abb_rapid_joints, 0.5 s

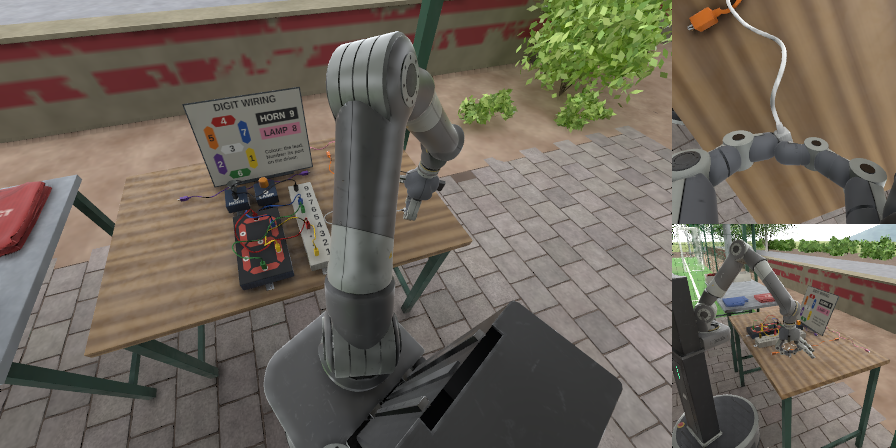R joints 36 32 -38 110 17 60 -56, 277 -450 877, 8 7 -99, 60 -80 -1, 0, tips 0 -17 160, 30 126 155, 0 2 151, -30 126 155. Torso joints 698. Base. Head -41 53. Camera -3 108 1559, 46 -39 -80, -65 -76 0
MoveAbsJ [36.4,32.2,-38.4,110.0,16.8,59.6,-56.2], vmax, fine, tool0;
g_MoveTo 0.0;
Set_thumb [0.0,-17.4,159.7];
Set_index [30.3,126.4,155.4];
Set_middle [0.0,1.6,150.5];
Set_ring [-30.3,126.2,154.9];
Set_torso [698.1];
Set_base [0.0,0.0,0.0];
Set_head [-40.5,52.9];

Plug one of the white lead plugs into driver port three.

MoveAbsJ [36.2,36.4,-37.5,111.5,22.7,52.9,-52.0], vmax, fine, tool0;
Set_thumb [0.0,-1.3,147.2];
Set_index [30.3,126.2,154.9];
Set_middle [0.0,-13.7,141.5];
